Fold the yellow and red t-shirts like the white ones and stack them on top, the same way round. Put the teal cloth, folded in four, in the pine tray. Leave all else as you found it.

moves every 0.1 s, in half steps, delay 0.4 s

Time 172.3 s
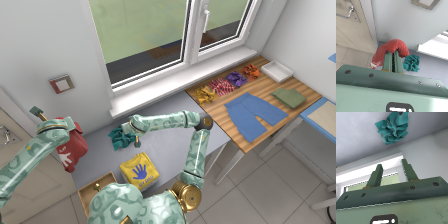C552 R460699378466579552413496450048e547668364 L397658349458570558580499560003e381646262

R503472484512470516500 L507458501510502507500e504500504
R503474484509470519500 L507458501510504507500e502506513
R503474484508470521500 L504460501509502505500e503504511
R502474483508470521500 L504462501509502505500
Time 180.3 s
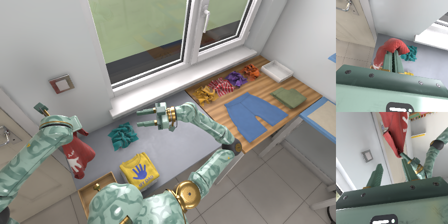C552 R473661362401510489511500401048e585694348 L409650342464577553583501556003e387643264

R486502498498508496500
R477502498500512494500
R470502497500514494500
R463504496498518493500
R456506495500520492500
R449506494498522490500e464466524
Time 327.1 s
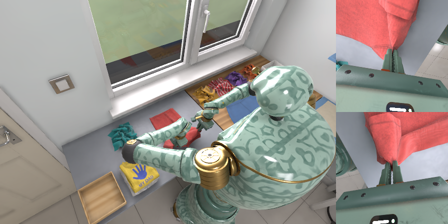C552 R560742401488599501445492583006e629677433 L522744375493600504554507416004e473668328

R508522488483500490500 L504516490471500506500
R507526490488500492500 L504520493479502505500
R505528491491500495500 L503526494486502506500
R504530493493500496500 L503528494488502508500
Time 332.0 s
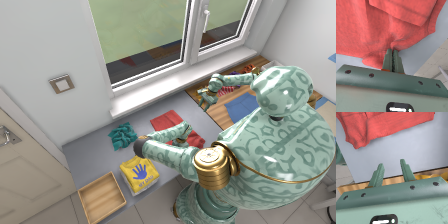C552 R566730435478597486445500583041e649666439 L525761372489598484556493417004e482676336

L501486501496502510500
L502476504495500514500
L503472506494500519500
L503468506491502522500
L503470506488502525500
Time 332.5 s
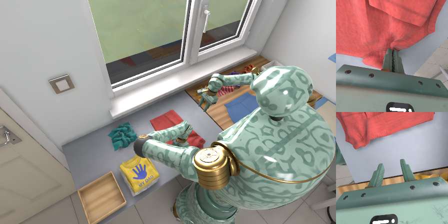C552 R566731435479597486445500583041e649666439 L525760372487598484555493417004e482676337

L505470507487502529500
L505470507485500532500
L503470508483500531500
L503472508483500531500
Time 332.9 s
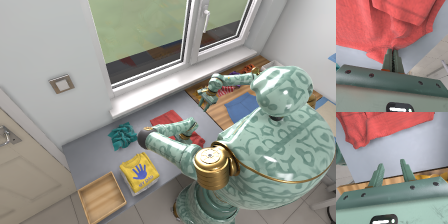C552 R566731435479597486445500583041e649666439 L525754373474594478555496417004e486672345

L503476508487500529500
L505480507488500525500
L503484506490500520500
L502490504492502515500
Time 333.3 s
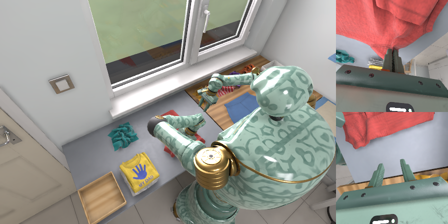C552 R566731435479597486445500583041e649666439 L526748374455583468555498417004e496668357

L501494501495502509500
L500498500499500504500
hold
hold
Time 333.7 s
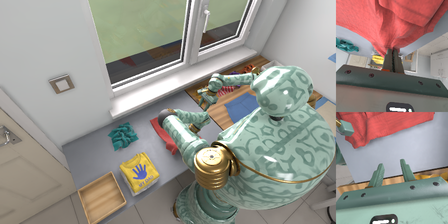C552 R566731435479597486445500583041e649666439 L527745376442571461555500417004e507665365

hold
L501498499
hold
L500494500499500501500
L499486504496500504500
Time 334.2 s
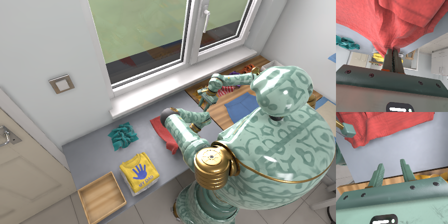C552 R566731435478597486445500583041e649666439 L527745376440569461555500417004e509665367

L498476509493500510500
L498466511492500515500
L496464510491498516500
L496466510491498516500
L499474507492500512500
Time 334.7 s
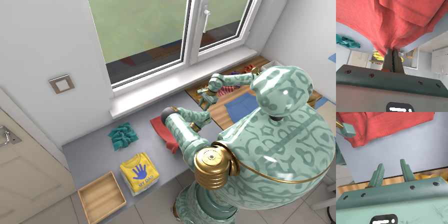C552 R566731435479597486445500583041e649666439 L527743377438567459555500416004e510664367

hold
L500496500
hold
hold
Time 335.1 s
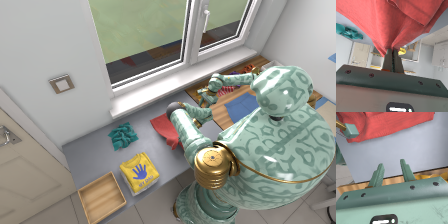C552 R566731435479597486445500583041e649666439 L526736379432558455556500417004e516659371

hold
hold
hold
hold
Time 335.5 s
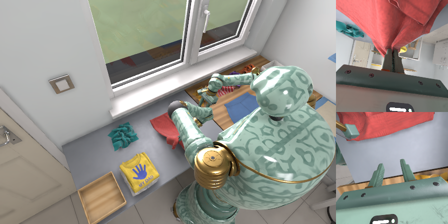C552 R566731435479597486445500583041e649666439 L526735379431556454555500417004e517658372

L494504492
L488508486501500499500
L485512484501498496500
L489514485503498494500
L501520490504500493500
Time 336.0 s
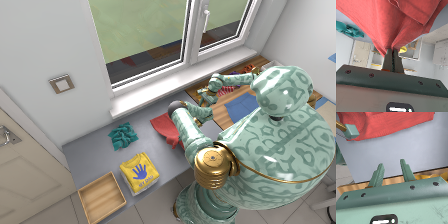C552 R566731435479597486445500583041e649666439 L526735379431556454555500417004e517658372

L510526498508500491500
L517530502508500488500
L523532505509500487500
L524532506509500487500
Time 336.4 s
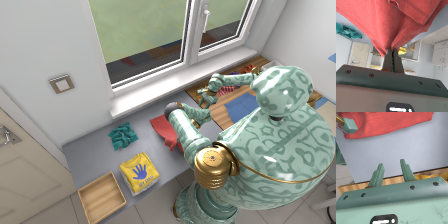C552 R566731435478597486445500583041e649666439 L523737376433559454556499417004e513660370

L526530507511500485500
L526528507510500483500
L526526507510500483500
L524526506511500485500
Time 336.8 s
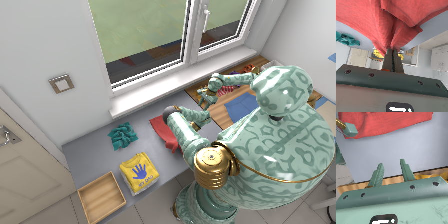C552 R566731435479597486445500583041e649666439 L527743377438566458556500417004e512664368

L524524506511500485500
L523522505510500483500
L520520505509500484500
L519518506509500487500
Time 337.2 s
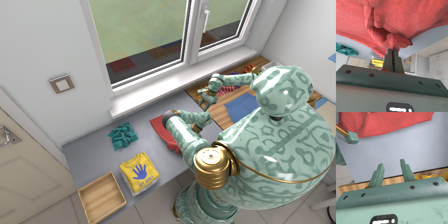C552 R566731435478597486445500583041e649666439 L532749378446575463556500417004e511668366

L516514503508500488500
L513510504507500490500
L510508501505500491500
L506506500504500496500
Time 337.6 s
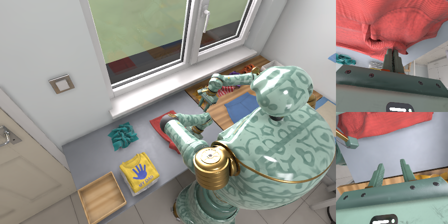C552 R566731435478597486445500583041e649666439 L537754380454583469556499417004e509672363

hold
hold
L500498500
L499498499
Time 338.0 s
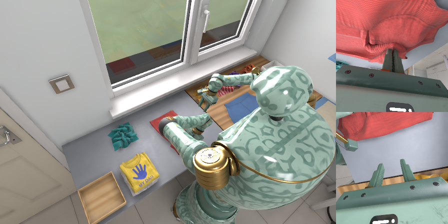C552 R566731435478597486445500583041e649666439 L539757381461588473556499417004e507674361

L494492495501502499500
L485486489503502497500
L477482484503500494500
L471484479504500493500
L469488475505500491500
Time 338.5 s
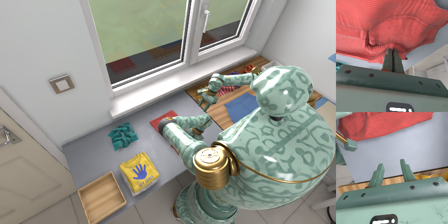C552 R566731435479597486445500583041e649666439 L540757381461588474556500417004e507675360

L468492473507500490500
L467500470508500485500
L467506470510500483500
L470510470512500481500
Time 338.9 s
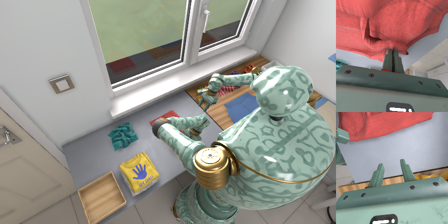C552 R566731435478597486445500583041e649666439 L535754378464590476555500417004e499672357

L473510476512500481500
L478514480512500481500
L481518483512500481500
L485520487512500481500
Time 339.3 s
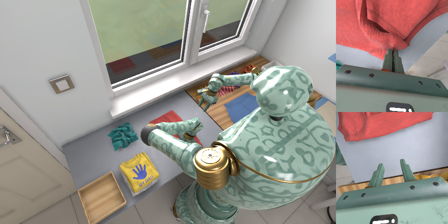C552 R566731435478597486445500583041e649666439 L529754372473595482555500417004e487672347

L488522489510500483500
L492518490509500487500
L494514495507500490500
L497508497
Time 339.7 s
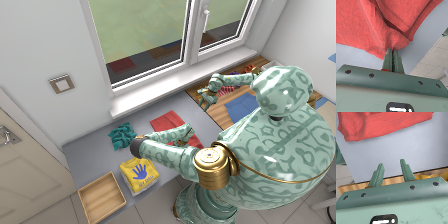C552 R566731435478597486445500583041e649666439 L524757368486599491555500417004e478673333

L499502499503500497500
hold
hold
hold
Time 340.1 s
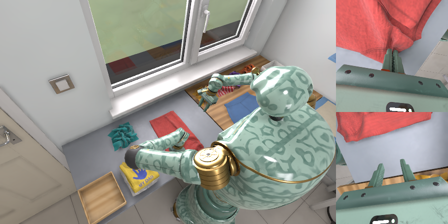C552 R566731435478597486445500583041e649666439 L522760366496600497555500417004e475675323

hold
L500502500
hold
L500502500
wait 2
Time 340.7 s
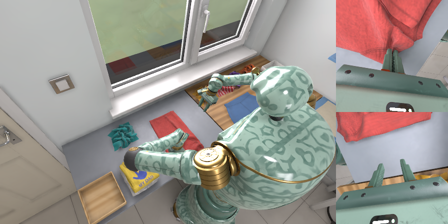C552 R566731435479597486445500583041e649666439 L521761366498600498555500417004e474675322

hold
L503500494499500501511
L507502490499498501521
L508502488
L507500490500500500510
L507500490
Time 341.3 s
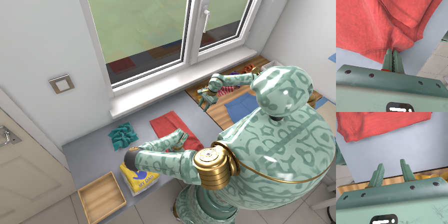C552 R566731435478597486445500583041e649666439 L521761366497600498555500417004e475675322

L507502490500500500510
L507500490
L507498490
L504490493
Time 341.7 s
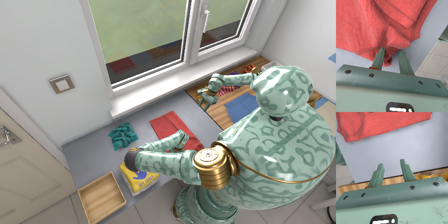C552 R566731435479597486445500583041e649666439 L523761364497600498555500417035e475676322

L500480494501500499500
L500468497503500497500
L500462500501502496500
L500460503501510496500
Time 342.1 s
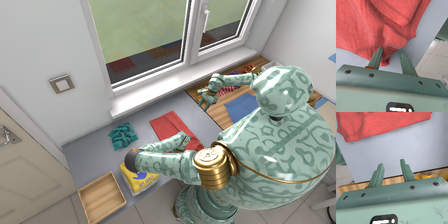C552 R566731435479597486445500583041e649666439 L524761362497600498556500417045e475676321

L500460506500522497497
L499462510501532499500
L498464517500538500500
L498470520500536500500e496468529
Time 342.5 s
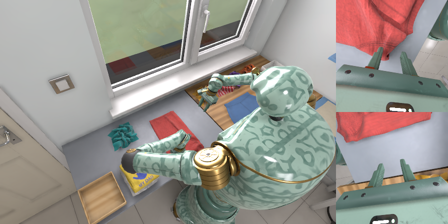C552 R566731435478597486445500583041e649666439 L524754361499600499554500416045e473673319

L498476523499534499500
L498482523499528499500
L499486518500520500500
L499492510500512500500
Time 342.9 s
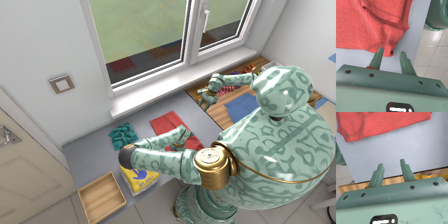C552 R566731435479597486445500583041e649666439 L524747364500600500534500406042e470668321

hold
hold
hold
L503500500
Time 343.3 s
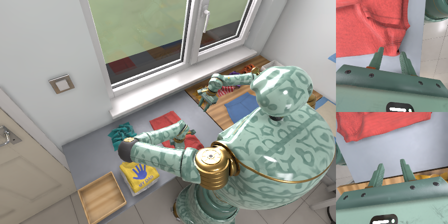C552 R566731435479597486445500583041e649666439 L523743368500600500516500401042e470663326

L506500503 B500502501
L510500507 B500504503
L513500509500502500500 B500506505
L518498513500504500500 B501507507
L522498517 B501509508
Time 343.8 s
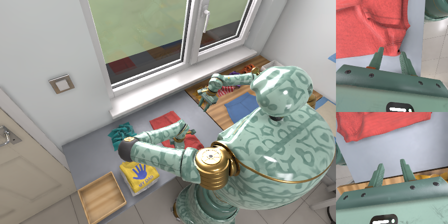C552 R566731435478597486445500583041e649666439 L524743369500600499515499401042e470663326

L527498521501504501500 B501511510
L529500521501504501500 B501513511
L531500523500504500500 B501514512
L534500525500506500500 B501515513
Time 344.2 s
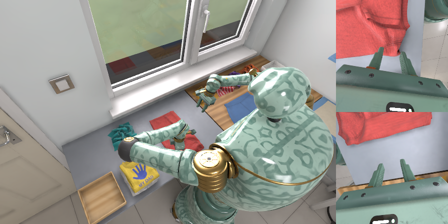C552 R562730433479597486443500582041e646666438 L524743369500600499515499401042e470663327

L537500528500506500500 B501515513
L538498529501506499500 B501516514
L538498529501506499500 B500517514
L538500529500506500500 B501517515
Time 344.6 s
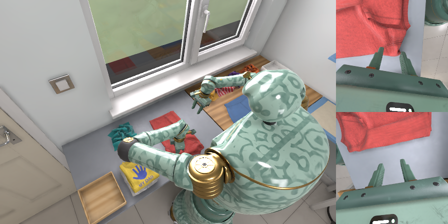C552 R554731429479597485441500580041e638666437 L523743369500600499515499401042e469665327

L540500528500506500500 B501517514
L541500529500506500500e530500538 B501516514
L535498527 B501515513
L534498525501504501500 B501515513
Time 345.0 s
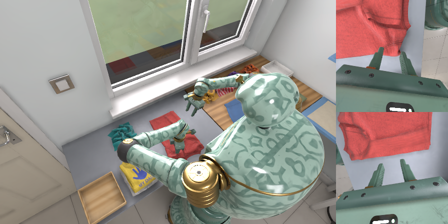C552 R544731424480597484437500578041e627666435 L523743369500600500515500401042e468667327

L532498524500506500500 B501514512
L529500521 B501513511
L526500519501504499500 B500511510
L522500515 B500509508
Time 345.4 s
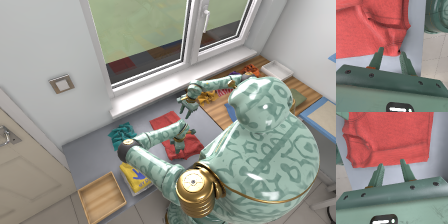C552 R534731418481597483434500575041e617666433 L523743369500600499515499401042e469667327

L518498513501502501500 B500507506
L513498509 B501506505
L507500507500502500500
L503500503 B500502501
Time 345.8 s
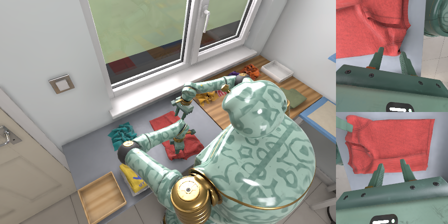C552 R527731413481597483432500573041e609666431 L523743369500600499515499401042e469668325

hold
hold
hold
hold
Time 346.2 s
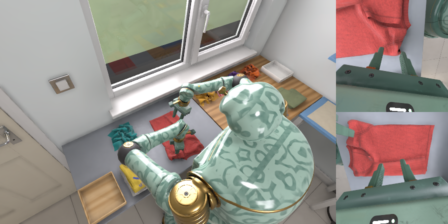C552 R524731412481597483431500573041e605666430 L523743369500600500515500401042e469668324

R496500502501496499500 L499500499500504500500
R492500506506490497497 L499500499501508499497
R486502509508486497500 L496500499503512500500
R484504512508484497500 L496498499503514500500
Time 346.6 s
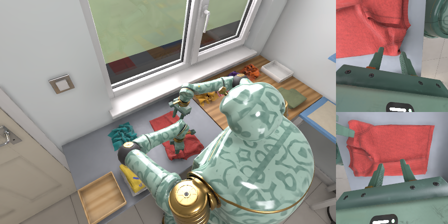C552 R524731411481597482431500573041e605666430 L523743369500600500515500401042e469668324

R481504512510482495500 L494498500503516500500
R479504514511478494500 L493500499503518500500
R478506515512476492500 L491502498503522500500
R475508518514474494500 L491502498503524500500
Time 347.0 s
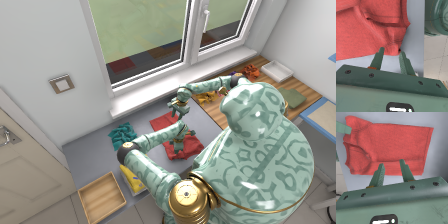C552 R522731413484598485426498567038e602665430 L523743368500600501509501400039e469668324

R474508517515472492500 L493502499503524500500
R471510517515472492497 L493502499504526498500
R470510518518470492500 L491504498504528498500
R470512518518468492500 L491504498504528498497
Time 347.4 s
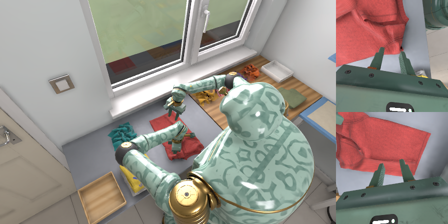C552 R517733416491599491416497554038e594663429 L521744368500600503494503400039e467667323

R470514516518468492500 L493504499504528498497
R470516516518468492500 L493504499504528498500
R468514514517468494500 L493506499504528498500
R468514514514466496500 L493506499504528498500
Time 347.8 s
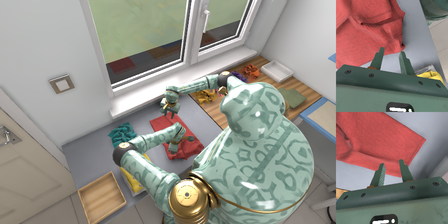C552 R511735420497600501406497534035e583661427 L519744368502600505475506403038e465665322

R467516513511466499500 L493506499503526497500
R468518511510466501500 L494508497503526497500
R468522509509466502500 L496510499503524497500
R468522509509468502500 L496510499503524497500
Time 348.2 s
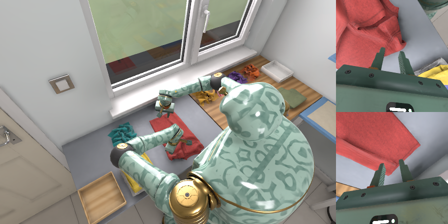C552 R504738424501599513401500511035e573659423 L518746368504600508456509411036e464664320

R469522507509470502500 L496510499503524497500
R471522506509470502500 L494510500503522497500
R472522504507472504500 L494510500503520497500
R473522506507474504500 L496512499503520497500
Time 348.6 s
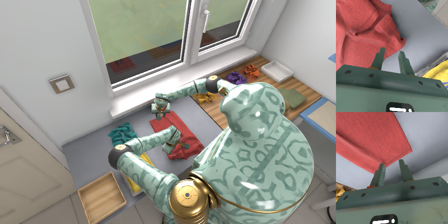C552 R497742426496598519401499486035e567661419 L516747368508599509440512421036e462664319

R476520503506476503500 L499510499503518497500
R479518502506476503500 L499510499501518499500
R480516501506480503500 L497508500501516499500
R485516502506482503500 L497508500501514499500
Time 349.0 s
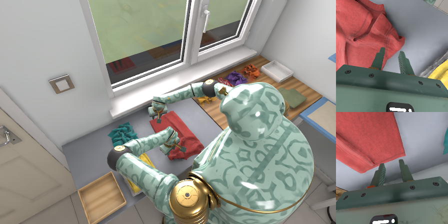C552 R491747427490597523406499465035e563664415 L515750368511599510429515432036e461664318

R487512499504486501500 L499506499501510499500
R490510499503488500500 L500506500501508499500
R494504500 L500502500
R497502500501498501500 L500500500500502500500
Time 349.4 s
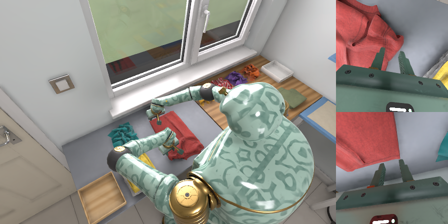C552 R487751428485596525413500451035e560667411 L515752368513599509421516441036e461665317

hold
hold
hold
R501498499
